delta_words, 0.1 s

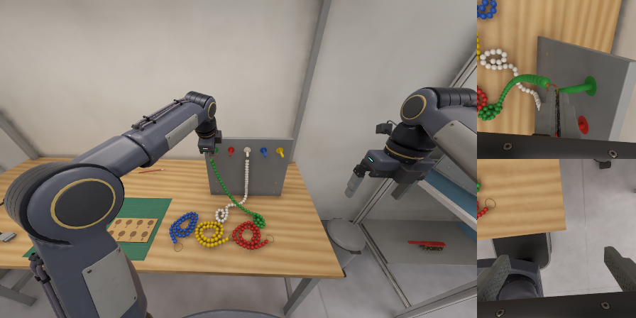R 352 318 283, 0 100 0, 100 0 -6, 110. L -101 344 516, 1 92 39, 3 -39 92, 2. Base. Camera 671, 0 59 81, 100 0 0

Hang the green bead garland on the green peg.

R near 1 L right 1 up 2 away 17 tipaway 0 close 2 B500500500
